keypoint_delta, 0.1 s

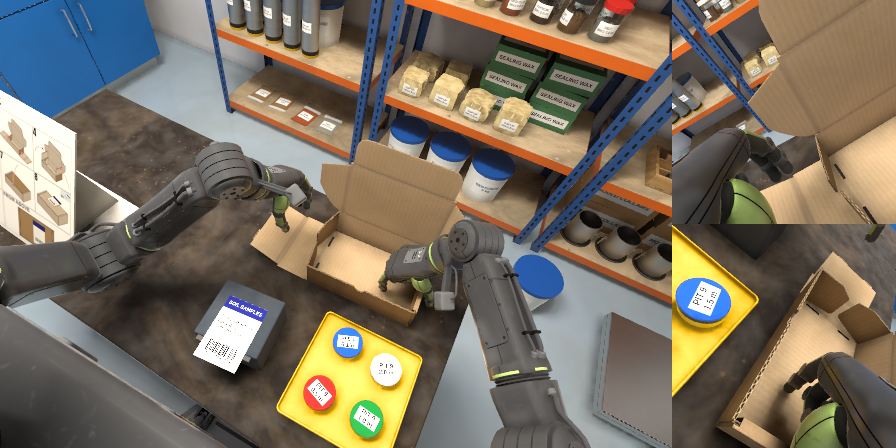R 189 675 325, 20 98 -9, -88 22 41, 56, tips 15 -3 125, 15 92 126, 6 45 65, -10 43 57, -22 41 52. L -38 576 439, 15 99 -6, -45 1 -89, 50, tips 15 -14 125, 24 -79 126, 7 -79 125, -10 -40 66, -21 -39 59. Base. Camera 702, 6 81 59, 100 -7 0

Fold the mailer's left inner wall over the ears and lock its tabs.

R498510500488501504521495489t500514501i500491501m500500500r500500500l500500500 L522517499495501508486502503t500500500i500500500r500500500l500500499 B500500500
